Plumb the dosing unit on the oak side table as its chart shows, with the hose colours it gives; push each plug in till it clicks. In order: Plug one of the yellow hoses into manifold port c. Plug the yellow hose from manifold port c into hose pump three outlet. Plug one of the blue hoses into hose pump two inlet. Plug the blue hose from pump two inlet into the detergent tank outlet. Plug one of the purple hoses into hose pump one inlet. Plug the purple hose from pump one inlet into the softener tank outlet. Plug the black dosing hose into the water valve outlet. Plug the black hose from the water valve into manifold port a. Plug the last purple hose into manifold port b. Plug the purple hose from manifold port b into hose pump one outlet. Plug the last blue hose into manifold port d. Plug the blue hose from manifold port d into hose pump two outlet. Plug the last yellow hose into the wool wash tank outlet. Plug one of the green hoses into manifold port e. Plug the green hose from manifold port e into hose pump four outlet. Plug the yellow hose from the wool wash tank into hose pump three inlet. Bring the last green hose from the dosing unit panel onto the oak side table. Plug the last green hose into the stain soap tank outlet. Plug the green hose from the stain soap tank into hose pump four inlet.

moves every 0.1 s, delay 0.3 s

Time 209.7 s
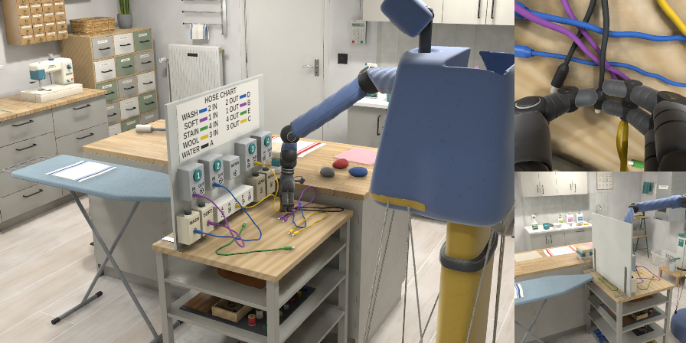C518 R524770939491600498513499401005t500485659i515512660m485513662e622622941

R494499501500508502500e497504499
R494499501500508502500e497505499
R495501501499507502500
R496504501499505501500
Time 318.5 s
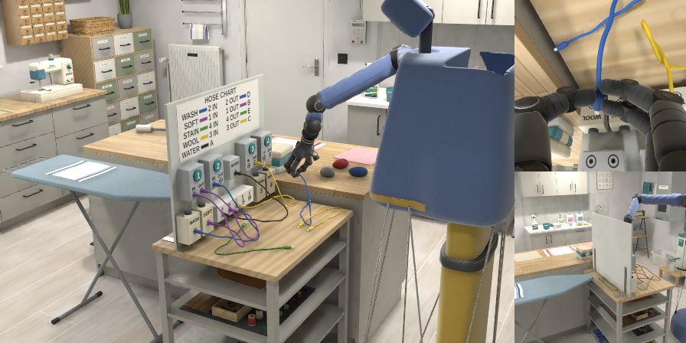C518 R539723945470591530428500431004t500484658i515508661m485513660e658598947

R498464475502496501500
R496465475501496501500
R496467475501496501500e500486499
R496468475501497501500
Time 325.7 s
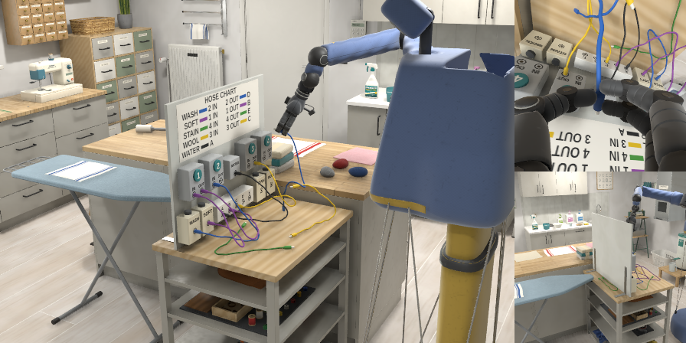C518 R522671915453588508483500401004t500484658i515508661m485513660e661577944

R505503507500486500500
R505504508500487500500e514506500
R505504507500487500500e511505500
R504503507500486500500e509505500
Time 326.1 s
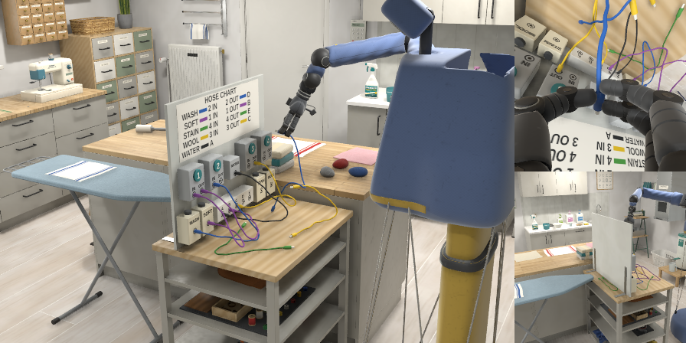C518 R523673919453588498504501400004t500484658i515508661m485513660e668581945

R504504507500486500500e506505500
R504504507500487500500e504504500
R505503507500487499500
R505503507500486499500
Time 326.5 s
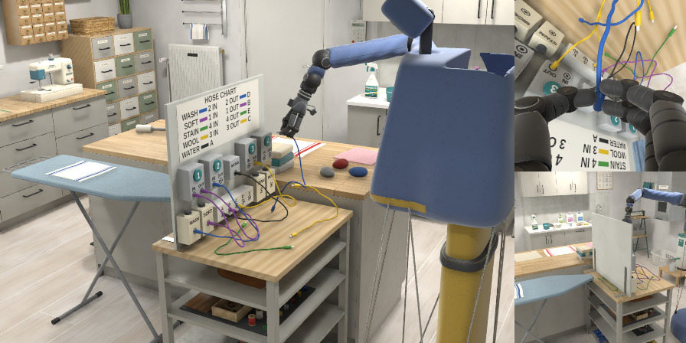C518 R525676923454588489525501403004t500484658i515508661m485513660e671582945

R504503507500486500500
R504504507500486500500
R504504507500487499500
R504504507501487499500
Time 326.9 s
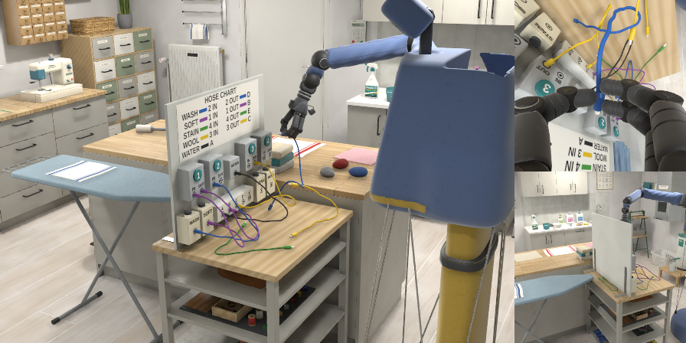C518 R527678926458588479544500410004t500484658i515508661m485513660e671583945

R504503507501486500500
R504503507500486500500e489495500
R504503507500487499500
R504503506501488499500
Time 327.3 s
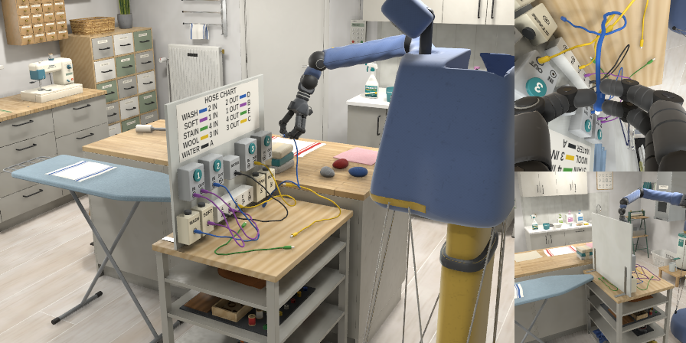C518 R529681930463588472561500421004t500484658i515508661m485513660e668583945

R503503505501489500500
R502501502500493500500t500507497i500493496m500493497
hold
R501498498
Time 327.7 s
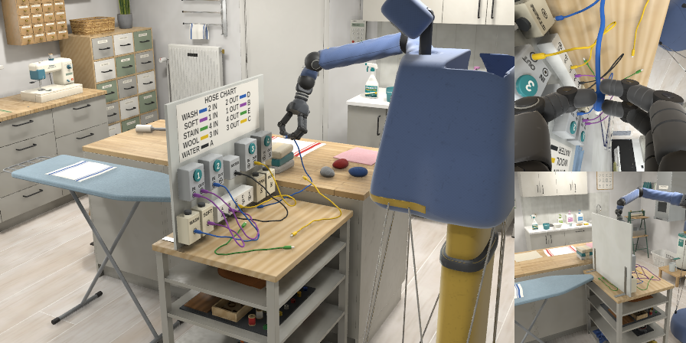C518 R530682933469589466573500432004t500484658i515508661m485513660e664580945

hold
hold
hold
hold
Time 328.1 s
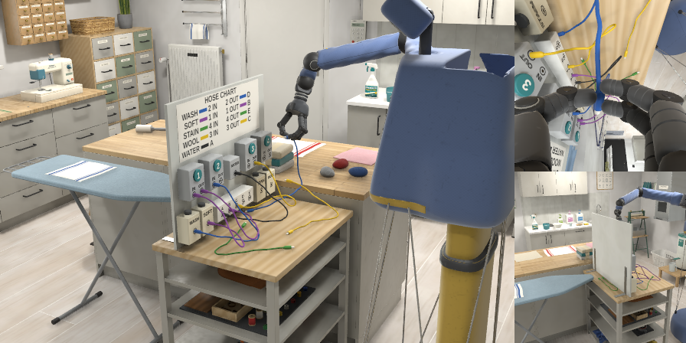C518 R531683933470589465576500435004t500484659i515508662m485513661e663580945

hold
hold
hold
hold
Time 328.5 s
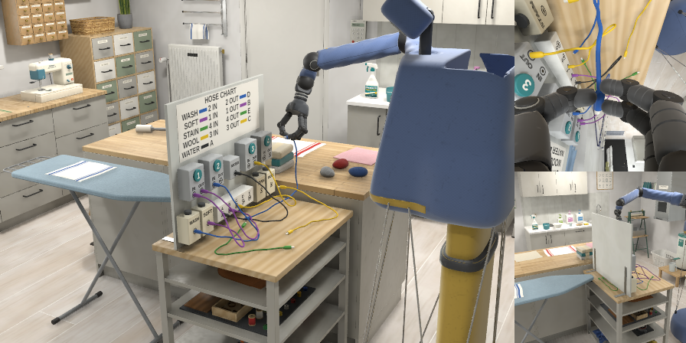C518 R531683933470589465576500435004t500484659i515508662m485513661e663580945

hold
hold
hold
hold
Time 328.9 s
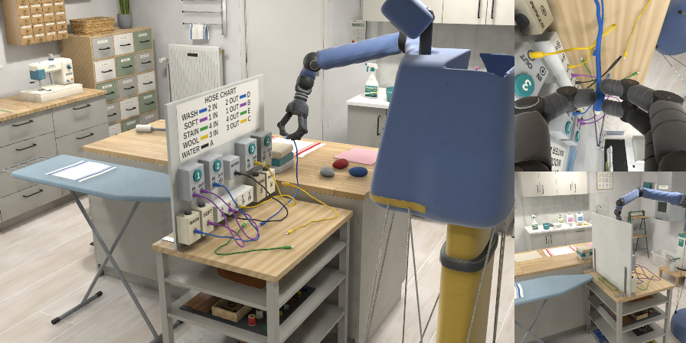C518 R531683933470589465576500435004t500484659i515508662m485513661e663580945

hold
hold
hold
hold
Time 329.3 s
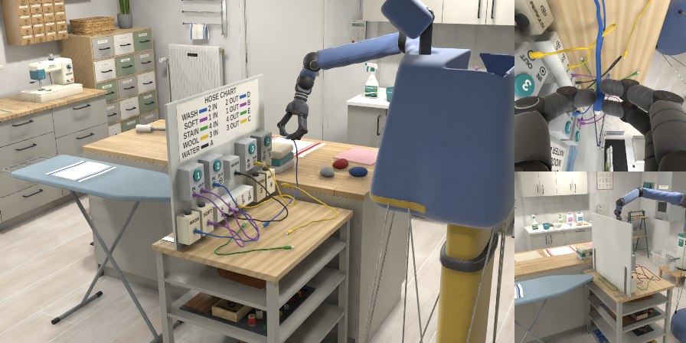C518 R531683933470589465576500435004t500484659i515508662m485513661e663580945

hold
hold
hold
hold
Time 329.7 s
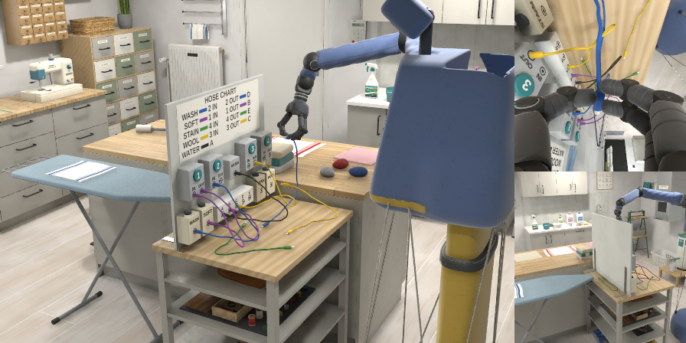C518 R531683933470589465576500435004t500484659i515508662m485513661e663580945

hold
hold
hold
hold
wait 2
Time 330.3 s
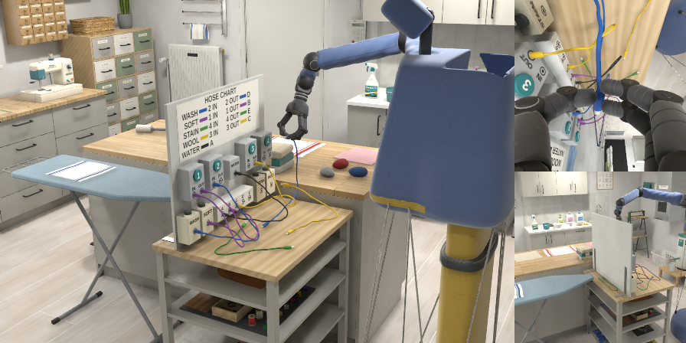C518 R531683933470589465576500435004t500484659i515508662m485513661e663580945

hold
hold
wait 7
R506492505
R512485513500499501500
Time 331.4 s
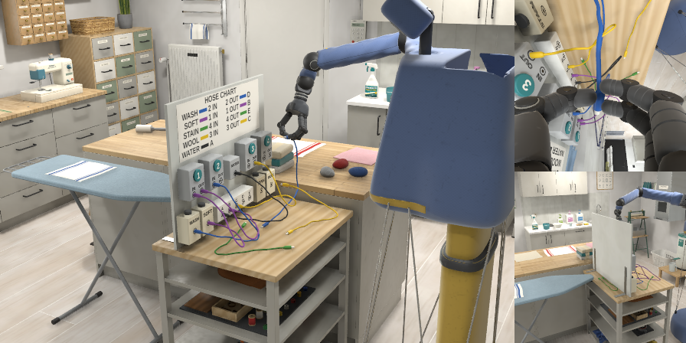C518 R531683933470589465576500435004t500484659i515508662m485513661e663580945

R516480518499499501500
R518479519499499501500
R517479518499499501500t500508496i500492495
R516477517499499500500i500491495m500492496e508494498
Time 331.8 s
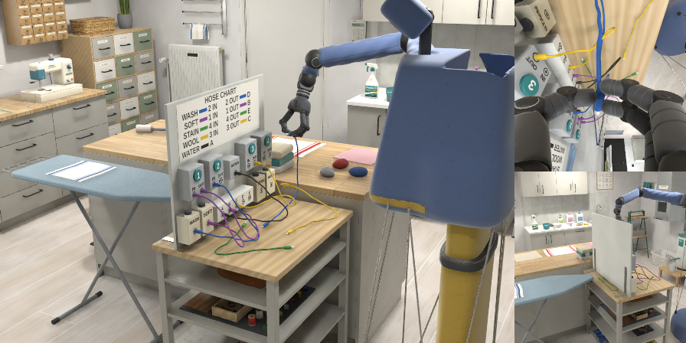C518 R535678939469588464577500436004t500484659i515508662m485513661e667580944

R515475514499499500500t500509495i500490494e507493498
R513472510499499500500t500510495m500491495e507493498
R512470507499499500500e506493498
R511468504e506493498
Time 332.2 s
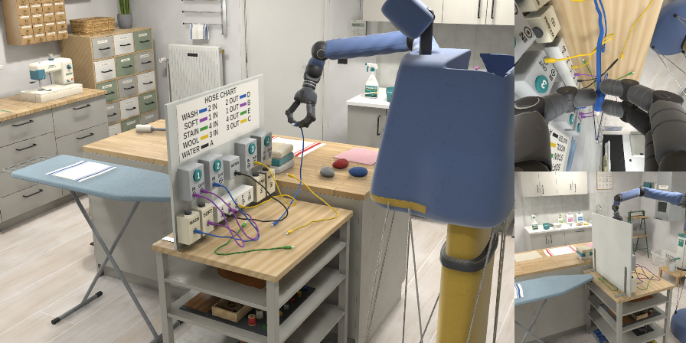C518 R541670946469587462577500436004t500484659i515508662m485513661e672579944

R510467500500499500500e504493498
R509467497e504492498
R508467496499500500500e502492498
R507467496e502492498
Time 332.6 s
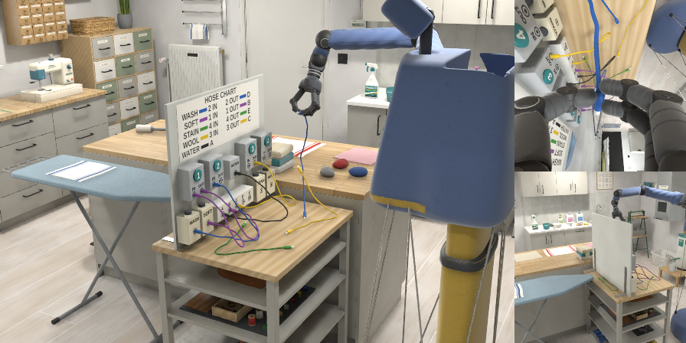C518 R547656949468586461578500437004t500484659i515508662m485513661e678575942

R507467497e503490497
R507467496499499500500
R507470496
R506475496
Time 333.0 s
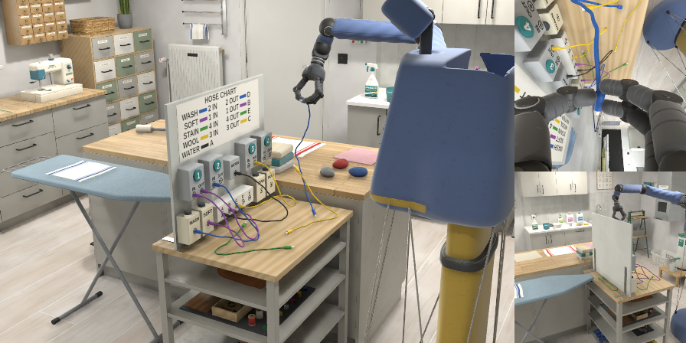C518 R550642948467585460578500437004t500484659i515508662m485513661e681572941

R503485497500500500500t500509496i500492495m500492496
R501494498t500508496m500493496
Rt500507496
hold
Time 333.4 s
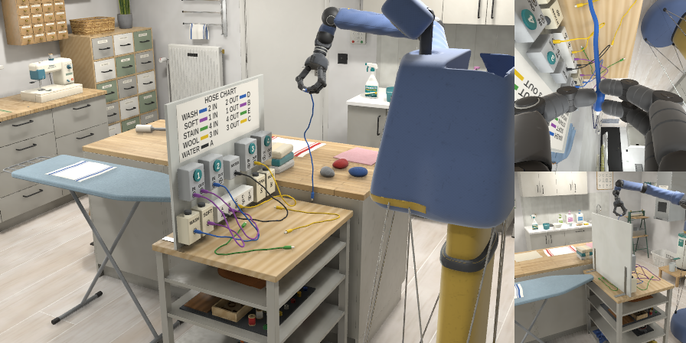C518 R552633948467585459578500437004t500484659i515508662m485513661e682570940

hold
hold
hold
hold
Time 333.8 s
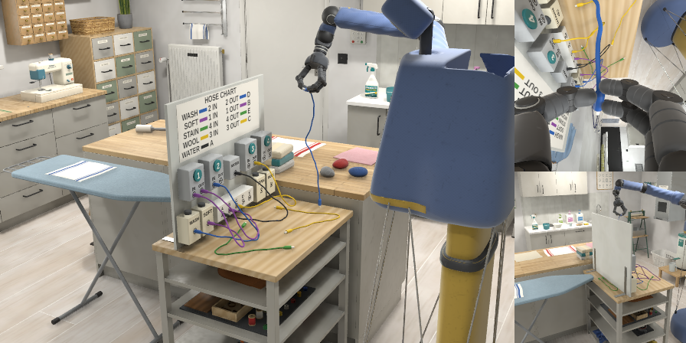C518 R552633948467585459578500437004t500484659i515508662m485513661e682570940

hold
hold
hold
hold
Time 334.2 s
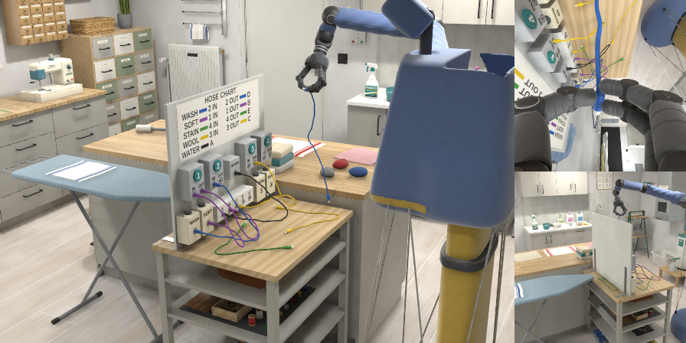C518 R552633948467585459578500437004t500484659i515508662m485513661e682570940

hold
hold
hold
hold
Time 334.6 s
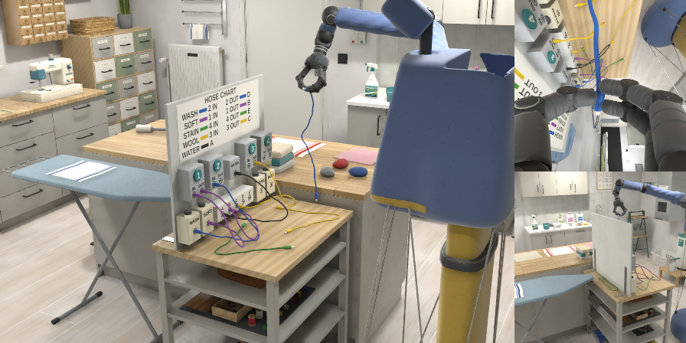C518 R552633948467585459578500437004t500484659i515508662m485513661e682570940

hold
hold
hold
hold
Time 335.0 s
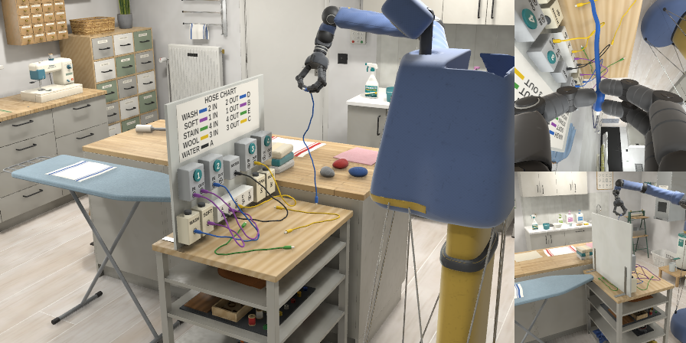C518 R552633948467585459578500437004t500484659i515508662m485513661e682570940

hold
hold
hold
hold
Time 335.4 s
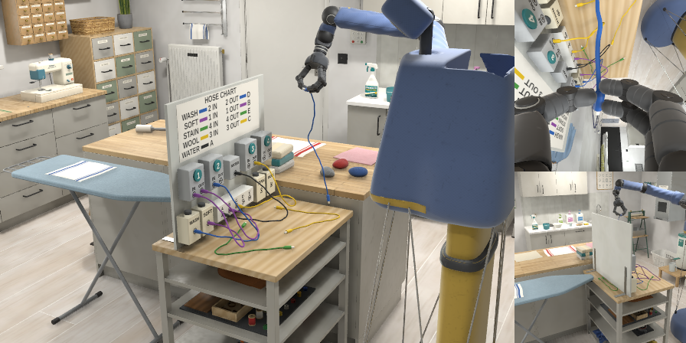C518 R552633948467585459578500437004t500484659i515508661m485513661e682570940

hold
hold
hold
hold
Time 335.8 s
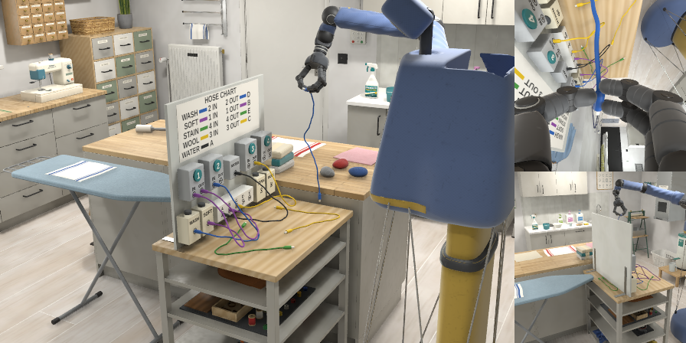C518 R552633948467585459578500437004t500484659i515508661m485513661e682570940

hold
hold
hold
hold
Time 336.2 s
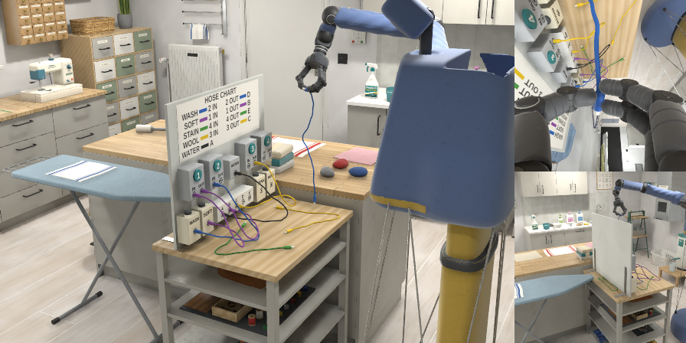C518 R552633948467585459578500437004t500484659i515508661m485513661e682570940

hold
hold
R498498489500504501500
R496498480499509502500
